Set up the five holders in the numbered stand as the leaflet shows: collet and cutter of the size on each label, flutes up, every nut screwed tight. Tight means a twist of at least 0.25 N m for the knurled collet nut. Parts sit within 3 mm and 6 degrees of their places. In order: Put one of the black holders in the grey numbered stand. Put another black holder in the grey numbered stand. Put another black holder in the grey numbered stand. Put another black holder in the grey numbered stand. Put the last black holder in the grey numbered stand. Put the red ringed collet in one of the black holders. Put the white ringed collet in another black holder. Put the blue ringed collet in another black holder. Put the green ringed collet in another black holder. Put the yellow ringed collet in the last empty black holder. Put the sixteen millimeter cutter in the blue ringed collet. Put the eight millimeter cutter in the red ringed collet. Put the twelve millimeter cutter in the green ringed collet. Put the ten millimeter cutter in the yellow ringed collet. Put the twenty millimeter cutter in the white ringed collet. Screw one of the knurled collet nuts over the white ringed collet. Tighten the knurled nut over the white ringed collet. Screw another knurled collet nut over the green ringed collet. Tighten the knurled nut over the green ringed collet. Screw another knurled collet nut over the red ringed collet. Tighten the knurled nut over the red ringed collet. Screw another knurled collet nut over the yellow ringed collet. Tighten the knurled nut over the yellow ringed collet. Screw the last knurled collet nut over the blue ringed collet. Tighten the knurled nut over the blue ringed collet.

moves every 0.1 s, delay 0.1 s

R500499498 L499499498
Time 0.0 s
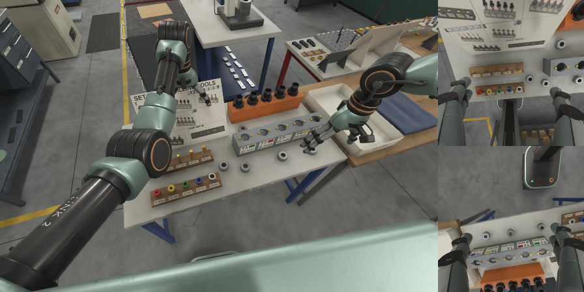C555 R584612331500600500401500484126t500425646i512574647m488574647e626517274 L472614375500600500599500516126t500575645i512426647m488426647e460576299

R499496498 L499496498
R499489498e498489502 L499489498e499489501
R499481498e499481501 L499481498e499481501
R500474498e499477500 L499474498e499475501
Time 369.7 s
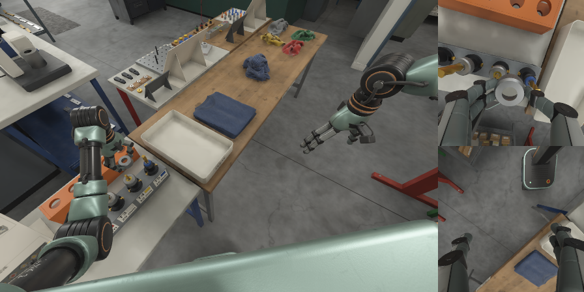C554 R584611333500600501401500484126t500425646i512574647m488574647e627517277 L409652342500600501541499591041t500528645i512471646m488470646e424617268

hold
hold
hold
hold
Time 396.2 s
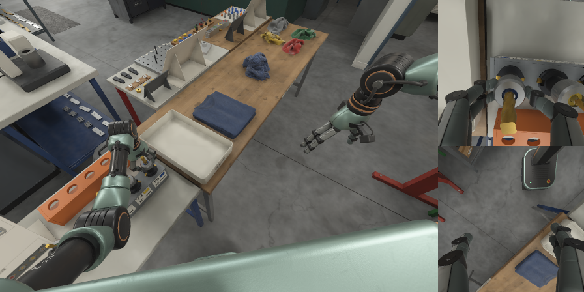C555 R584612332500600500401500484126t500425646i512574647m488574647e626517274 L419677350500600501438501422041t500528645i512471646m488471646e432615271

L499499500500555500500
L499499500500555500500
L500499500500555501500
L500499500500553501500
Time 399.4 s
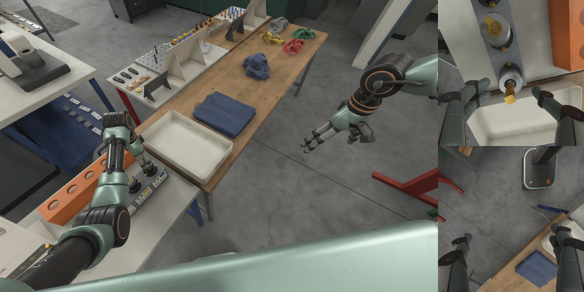C555 R584612332500600500401500484126t500425646i512574647m488574647e626517274 L419665350500600500438500579069t500544645i512458646m488458646e431615271

L498460493
L498466493500500500500
L498472493503500500500
L498478494505500501500
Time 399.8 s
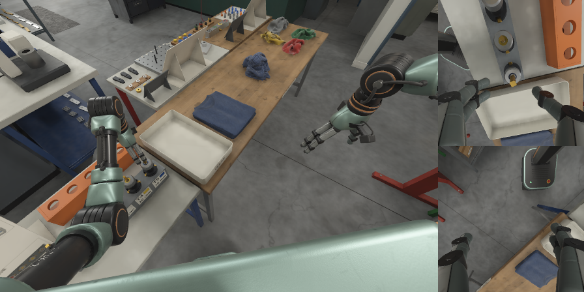C555 R584612332500600500401500484126t500425646i512574647m488574647e626517274 L418649348500600500438500579069t500544645i512457646m488457646e430614272

L499484495506500501500
L499490496504500501500
L499495497502500500500
hold
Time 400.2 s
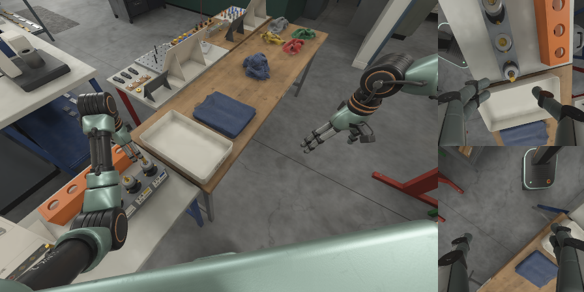C555 R584612332500600500401500484126t500425646i512574647m488574647e626517274 L418642346499600507438493578069t500544645i512457646m488457646e430616270

hold
hold
hold
hold
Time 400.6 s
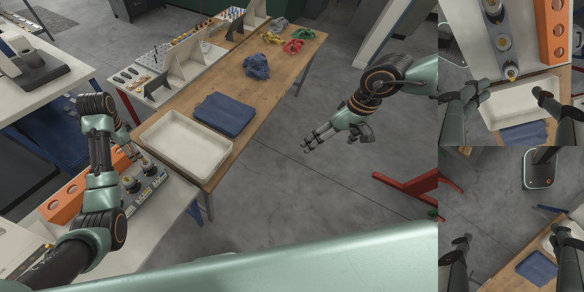C555 R584612332500600500401500484126t500425646i512574647m488574647e626517274 L418641346499600508438493578069t500544645i512457646m488457646e430616269

hold
hold
hold
hold
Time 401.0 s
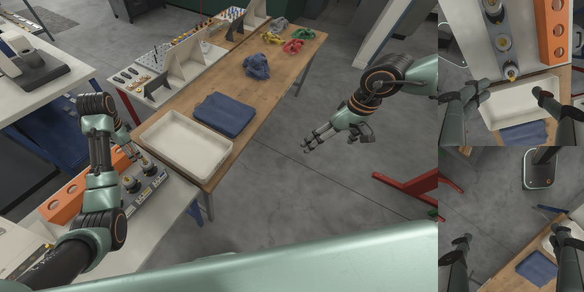C555 R584612332500600500401500484126t500425646i512574647m488574647e626517274 L418641346499600508438493578069t500544645i512457646m488457646e430616270

hold
hold
hold
hold
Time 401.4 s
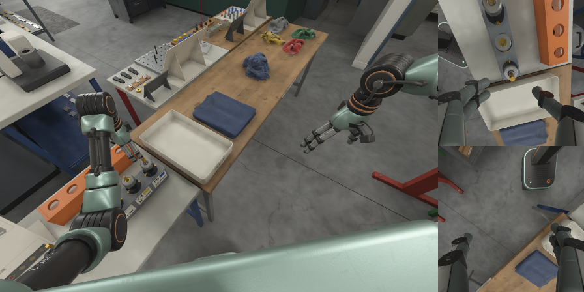C555 R584612332500600500401500484126t500425646i512574647m488574647e626517274 L418641346499600508438493578069t500544645i512457646m488457646e430616269

done
